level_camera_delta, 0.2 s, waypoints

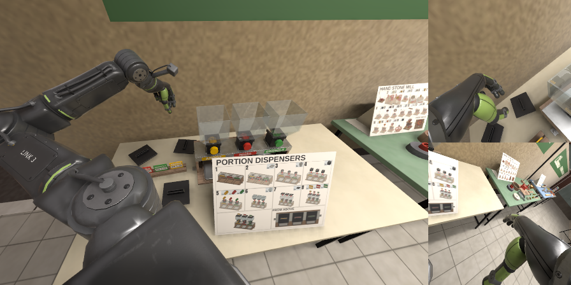R 429 286 -89, -1 100 0, 73 0 69, 96, tips 15 -26 115, 21 120 115, 4 120 116, -13 121 113, -28 116 93. L -182 300 538, 12 99 5, -1 5 -100, 29, tips 15 -24 124, 23 -67 125, 6 -68 125, -10 -40 66, -22 -39 60. Base. Head 47 43. Camera 615, 0 68 73, 100 0 0

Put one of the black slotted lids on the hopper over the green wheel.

R500500500500500500500i500500500m500500500r500500500l499502498 L453526502500483497493t500493499i500503499m500503499r500500499l501500499 B500500500
